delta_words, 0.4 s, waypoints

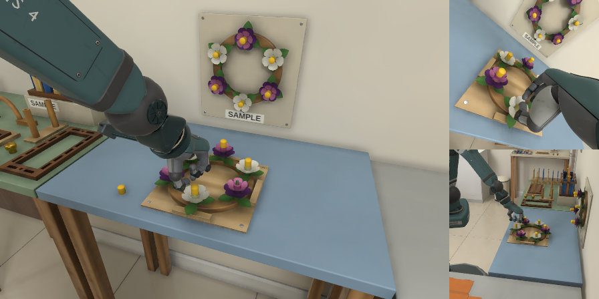R -60 345 429, 0 100 0, 54 0 84, 1, tips 17 35 106, 18 58 107, 6 44 73. Base. Camera 407, 1 52 85, 100 -2 0

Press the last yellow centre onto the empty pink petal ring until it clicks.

R left 88 up 10 away 26 ccw 12 open 7t500495501i499506501m500500501 B500500500
